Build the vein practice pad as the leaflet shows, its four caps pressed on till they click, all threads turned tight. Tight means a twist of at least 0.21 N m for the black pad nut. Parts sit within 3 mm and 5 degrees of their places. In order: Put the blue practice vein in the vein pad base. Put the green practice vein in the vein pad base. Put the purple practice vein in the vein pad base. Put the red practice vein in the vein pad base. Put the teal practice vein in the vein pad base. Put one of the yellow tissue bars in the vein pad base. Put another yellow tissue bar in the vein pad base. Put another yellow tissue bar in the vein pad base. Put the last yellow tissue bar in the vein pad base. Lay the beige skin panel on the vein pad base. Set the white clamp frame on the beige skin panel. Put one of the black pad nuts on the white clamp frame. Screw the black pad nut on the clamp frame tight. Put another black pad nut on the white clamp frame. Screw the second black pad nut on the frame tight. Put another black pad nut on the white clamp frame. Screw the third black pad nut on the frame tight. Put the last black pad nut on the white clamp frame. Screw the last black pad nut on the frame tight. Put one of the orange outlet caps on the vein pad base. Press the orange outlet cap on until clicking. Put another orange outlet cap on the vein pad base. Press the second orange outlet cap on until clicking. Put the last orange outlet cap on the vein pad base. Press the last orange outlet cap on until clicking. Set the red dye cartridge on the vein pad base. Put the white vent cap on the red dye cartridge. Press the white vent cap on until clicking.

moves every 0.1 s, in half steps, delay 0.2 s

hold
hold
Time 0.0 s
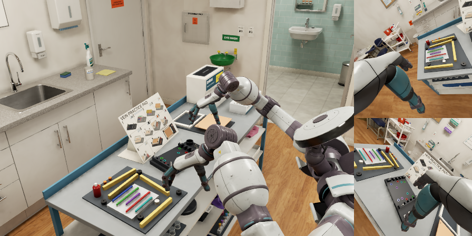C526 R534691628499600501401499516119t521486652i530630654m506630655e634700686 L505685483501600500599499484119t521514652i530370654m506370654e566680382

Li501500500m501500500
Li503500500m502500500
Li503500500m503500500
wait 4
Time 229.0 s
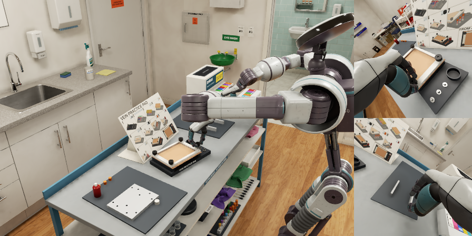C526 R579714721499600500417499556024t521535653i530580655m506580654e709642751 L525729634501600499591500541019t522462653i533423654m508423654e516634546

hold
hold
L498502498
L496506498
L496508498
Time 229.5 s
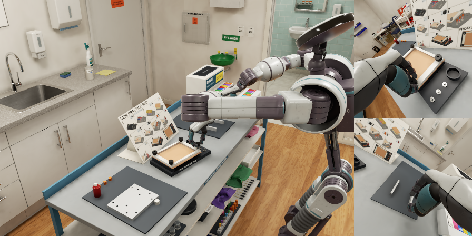C526 R579714721499600500417499556024t521535653i530580655m506580654e709642751 L525729634501600499591500541019t522462653i533423654m508423654e516634545

L498506500
L500506500
L500508500
L500508500
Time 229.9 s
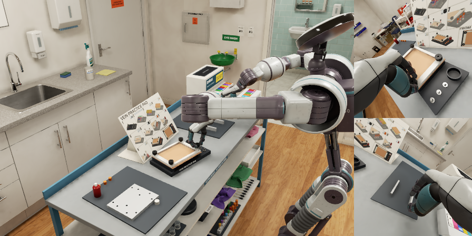C526 R579714721499600500417499556024t521535653i530580655m506580654e709642751 L524730634501600499591500541019t522462653i533423654m508423654e516634545

L500508500
hold
hold
hold
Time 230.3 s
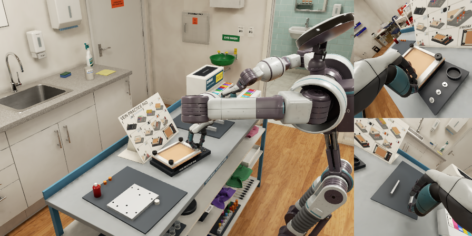C526 R579714721499600500417499556024t521535653i530580655m506580654e709642751 L524731634501600499591500541019t522462653i533423654m508423654e516635545

L500504500
L500510500500504500500
L500510500500528500500e499490486
L500508500500554502500e499476464
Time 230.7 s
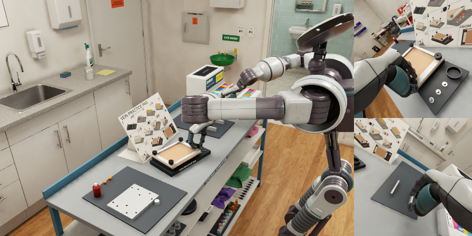C526 R579714721499600500417499556024t521535653i530580655m506580654e709642751 L524732634501600499591500541019t522462653i533423654m508423654e516636545

L502502500500568502500t500488497e501472446
L502500498500568500500t500490497i500504499m500505498
L500502498500544500500t500497499i500501499m500502499
L500502500502518500500t500501500i500499500m500499500
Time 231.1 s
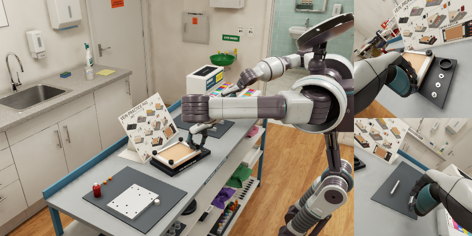C526 R580713721499600500417499556024t521535653i530580655m506580654e709642751 L524733634500600498600500506019t521462653i533423654m508423654e516632540

hold
Lt499501500i500499500m500499500
Lt500501500m500499500
Lt500503500i500497500m500497500
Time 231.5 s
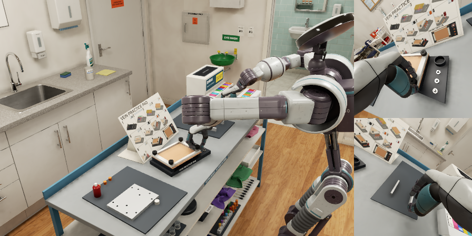C526 R580714721499600500417499556024t521535653i530580655m506580654e709642751 L524734634500600499600500492022t522464653i534422654m508421654e516631534

Lt500507500i500493500m500492500
Lt500506500
Lm501496500
Lt500501500
L490498499
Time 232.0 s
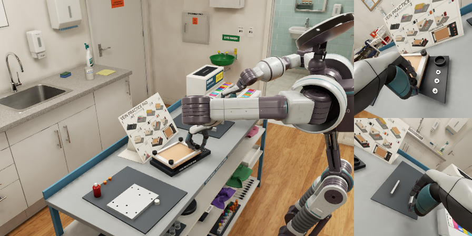C526 R579714721499600500417499556024t521535653i530580655m506580654e709642751 L524734634500600499600500492032t521468653i534417654m508416654e516631534

L480496496
L477496486e502490482
L476500476500498500500e502490474
L468500475500496500500
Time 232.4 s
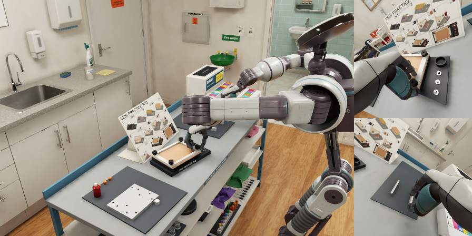C526 R580714721499600500417499556024t521535653i530580655m506580654e709642751 L523733634500600499600500492036t521471653i534414654m509414654e516631533

L461498485500494500500t500496499
L457500504500494500500t500493499
L460500521t502491499
L475500538500496500500e497498536
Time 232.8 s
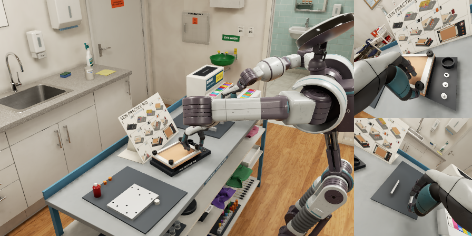C526 R580713721499600500417499556024t521535653i530580655m506580654e709643751 L518733630500600499600500494042t520476654i534414654m509414654e517630528

L496500546500494502500t508493500e496498550
L522500542500494502500t508499501e495502552
L538502527500494500500t507503501e496508540
L544502506500496500500t504506501e498508522
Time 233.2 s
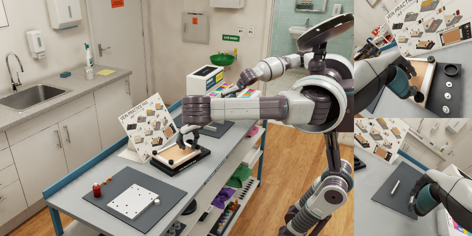C526 R579714721499600500417499556024t521535653i530580655m506580654e709642751 L512733635500600499600500497029t518463652i534414654m509414654e516630533

L539502487500496500500t501506501e499504506
L529500472500496500500t498506501
L515502463500494500500t497505501
L499502462t495504500
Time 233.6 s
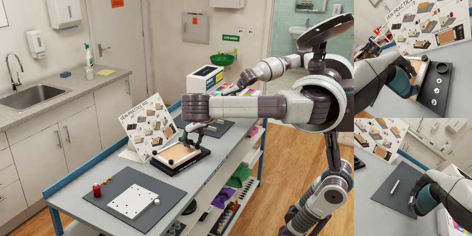C526 R580714721499600500417499556024t521535653i530580655m506580654e709643751 L520733638500600499600500500033t526467653i534414654m509414654e516631538

L483502464500496500500t494501500
L466500473500496500500t494498500e503494470
L459500486500496500500e501492484
L455500506500496500500t498493499e500494502
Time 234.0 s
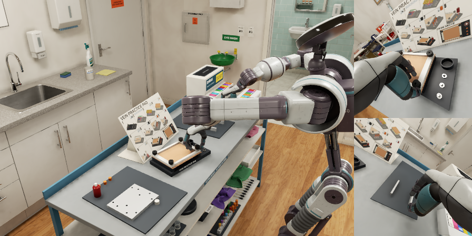C526 R580714721499600500417499556024t521535653i530580655m506580654e709643751 L521733631500600499600500503041t524476654i534414654m509414654e516631532

L462500527500496500500t501492499
L478498542500496500500t504491499
L500498548500494500500t508493500
L525500540500494502500t509500500
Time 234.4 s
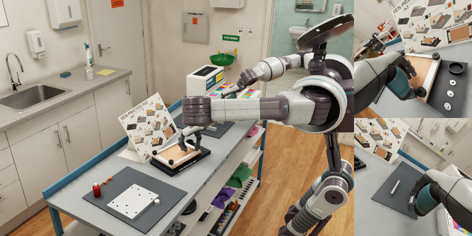C526 R579713721499600500417499556024t521535653i530580655m506580654e709643751 L513734630500600499600500506039t514473653i534414654m509414654e516630531

L540502524500494502500t508505501
L546502504t504508501e500502522
L539502485500496500500t501510502e501500506
L527500470500496500500t498509502e501498488
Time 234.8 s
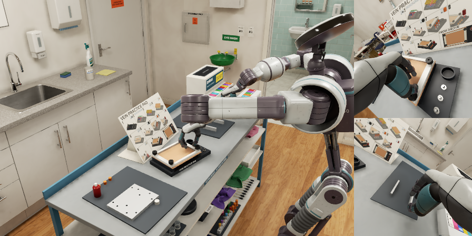C526 R579714721499600500417500556024t521535653i530580655m506580654e709643751 L516733638500600499600500509027t524461651i534414654m509414654e516632539

L511502463500496500500t497506501e500502474
L493502463500496500500t495503500e501500466
L479500468500496500500e503496466
L466500479500496500500t497498500
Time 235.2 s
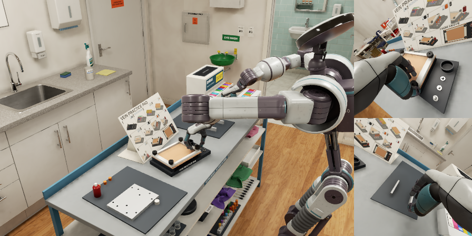C526 R580714721499600500417499556024t521535653i530580655m506580654e709643751 L522734633500600499599500512039t525473654i534414654m509414654e516632538

L461500491500496500500t498495500
L459500512500496500500t500492499
L463500529500494500500t502490499
L484500543500494500500t506491499e496500544
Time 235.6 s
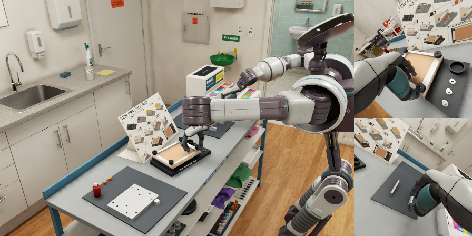C526 R580714721499600500417499556024t521535653i530580655m506580654e709643751 L517733628500600499599500515044t518478654i534414654m509414654e516632532

L506500549500494500500t510494500e497500554
L529502541t510501501e498504548
L540502524500496500500t507507502e499506536
L532504507t503508502
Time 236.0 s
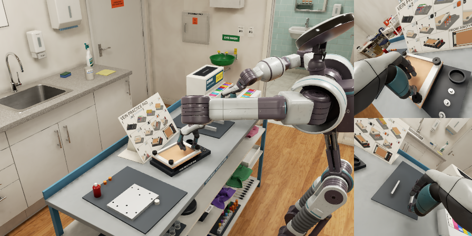C526 R579714721499600500417499556024t521535653i530580655m506580654e708643751 L512733633500600499598500517029t516463651i534414654m509414654e516632538

Lt500507501
L500498500t499505501
Lt498504500
Lt497503500
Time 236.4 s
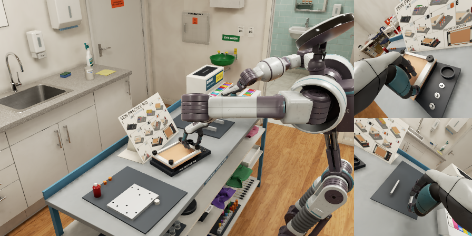C526 R580714721499600500417499556024t521535653i530580655m506580654e709643751 L518734637500600499598500520034t526469653i534414654m509414654e516632543

Lt496502500
L502500498t496500500
L513500491500498500500t496500500
L524500482500496500500t497499500
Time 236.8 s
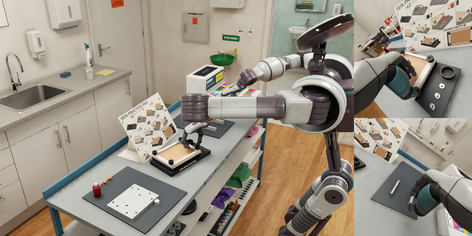C526 R579714721499600500417499556024t521535653i530580655m506580654e709643751 L518734637500600499598500520038t524473654i534414654m509414654e516632543

L523500470500496500500t497498499
L511500463500496500500
L493502461500496500500t497497499
L477502468500496500500t498496500e503494468
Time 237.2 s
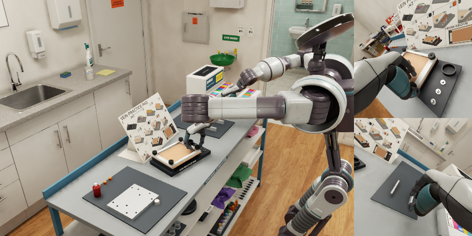C526 R579714721499600500417499556024t521535653i530580655m506580654e709643751 L522734634500600499598500522039t522473654i534414654m509414654e516633541

L464502479500496500500e502490478
L456500494500496500500t501495500
L461502515498496500500t503493499
L469498533500496500500t505494499
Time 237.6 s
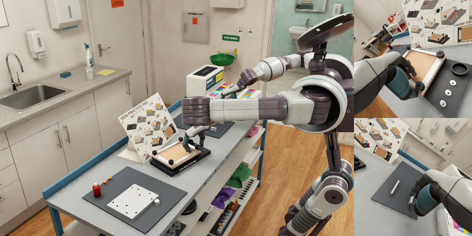C526 R580713721499600500417499556024t521535653i530580655m506580654e709642751 L518734628500600499597500524040t517474654i534414654m509414654e516632535

L490498545500496500500t507496500
L512500545500494500500t508502501
L533502535500494500500t506505501e500504548
L542502520t503508502
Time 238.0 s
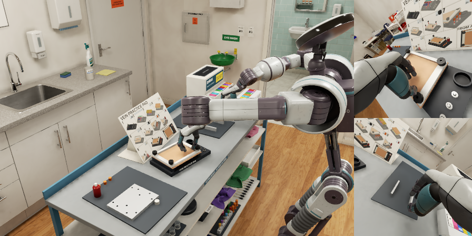C526 R579714721499600500417499556024t521535653i530580655m506580654e709643751 L512734632500600499596500527029t518463652i534414654m509414654e516633537

L544502500500496500500t500509502
L538502481500496500500t498508501
L523500468500496500500t497506500
L507500461500496500500t496503500
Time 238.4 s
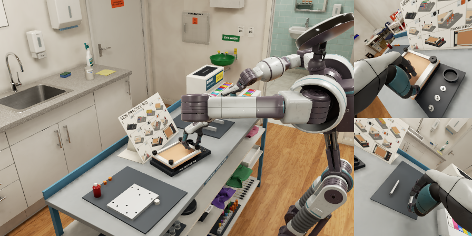C526 R580714721499600500417499556024t521535653i530580655m506580654e709643751 L519734636500600499595500530034t525468653i534414654m509414654e516634544

L489500461500496500500t497500500e501494466
L475500470500496500500t497497500e501490468
L461500483500496500500t498496499
L456500498500496500500t500493499
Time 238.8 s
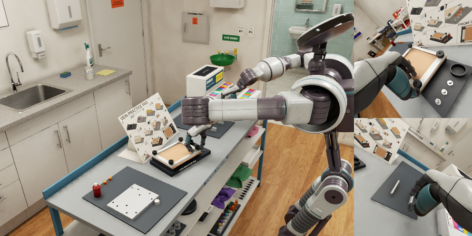C526 R579714721499600500417499556024t521535653i530580655m506580654e709643751 L522734629500600499594500533041t522475654i534414654m509414654e516634539

L458500518500494500500t502492499
L471500538t506492499
L494502548500494500500t508495500e498502550
L518502548t508501501
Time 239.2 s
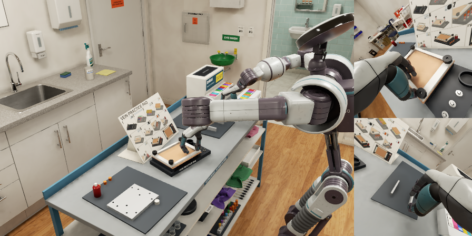C526 R580713721499600500417499556024t521535653i530580655m506580654e709643751 L514734627500600499594500535037t514471653i534414654m509414654e516634536

L535502533500496502500t506505502
L545502516500496500500t503508502
L543502494500496500500t500507501
L536500481500496500500t498506501
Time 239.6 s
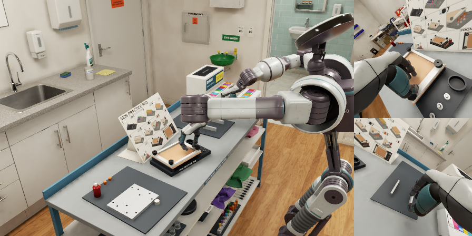C526 R579714721499600500417499556024t521535653i530580655m506580654e709643751 L515734636500600499592500538030t525464652i534414654m509414654e516634544

L529500487t497504500e502498502
L524500500t496502500
L515500509t497499499
L508504505
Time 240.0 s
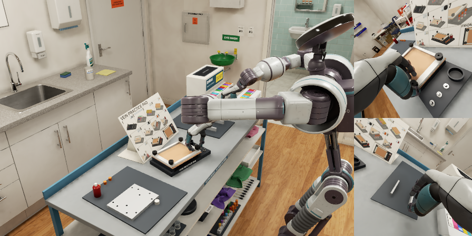C526 R580714721499600500417499556024t521535653i530580655m506580654e709643751 L523734633500600499591500541038t524472654i534414654m509414654e516636545

Lt499498500
hold
hold
hold
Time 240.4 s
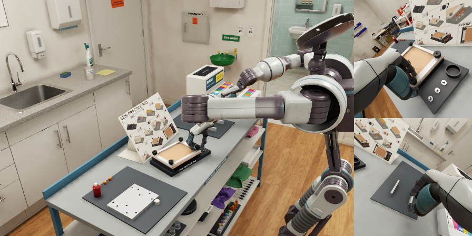C526 R580714721499600500417499556024t521535653i530580655m506580654e709642751 L525734634500600499591500541037t522471653i534414654m509414654e516636547

Lt500498500m500501500
Lt500495500i500504500m500505500
Lt500492500i500507500m500508500
Lt500490500i500510500m500510500
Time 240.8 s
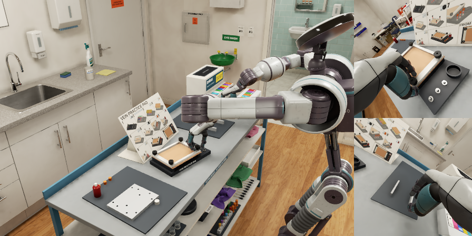C526 R579714721499600500417499556024t521535653i530580655m506580654e709642751 L525734634500600499591500541036t521470653i534414654m509414654e516636547

Lt500496500i500504500m500501500
Lt500496500i500498500m500498500
Lt501492497i499503499m500505498
Lt501485495i499508498m499510497
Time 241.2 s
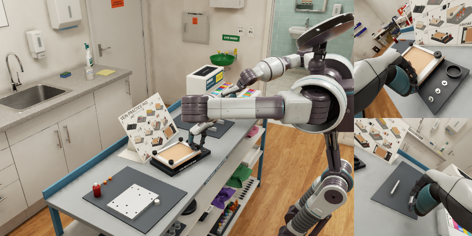C526 R579714721499600500417499556024t521535653i530580655m506580654e709642751 L525734634500600499591500541020t522461654i534422655m509420655e516636547

L500500500500502500500t501485495i499510497m499511496
L500500500500520500500t501485495i499510497m499511496
L502500498500540500500t501486496i498508498m500509497
L502498498500556500500e500474454
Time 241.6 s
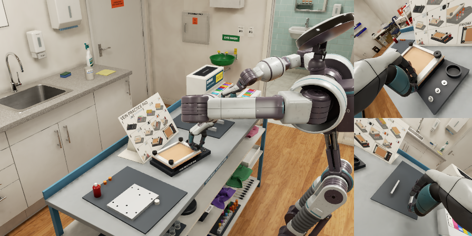C526 R579714721499600500417499556024t521535653i530580655m506580654e709642751 L525734634500600499592500540017t522459653i534422654m509421654e516636547

L502498498500566500500
L500500498500574500500t501484495e504470432
L500500498500578500500t501482494i499509497m500510496
L500500498502580500500t501481494m500511496e509474418
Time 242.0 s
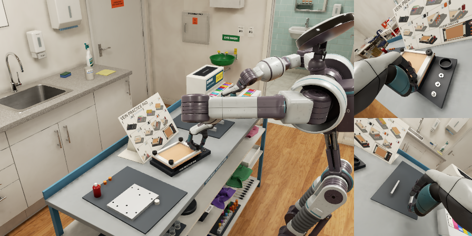C526 R579714721499600500417499556024t521535653i530580655m506580654e709642751 L525734634500600498600500507017t522459653i533423654m509422654e516632539

L500500498502582498500t501482494m500510496
L500500498502582498500e516502405
L498500498500582498500e518510411
L498500498502580500500e517512421
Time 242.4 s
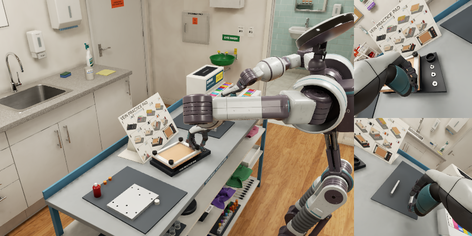C526 R580714721499600500417499556024t521535653i530580655m506580654e709643751 L525734633499600498588500453016t522459653i534423654m509422654e518626524

L498500498502578500500e515492447
L498500500502574498500t500483494e511486467
L500500502500570498500
L500500502500546498500
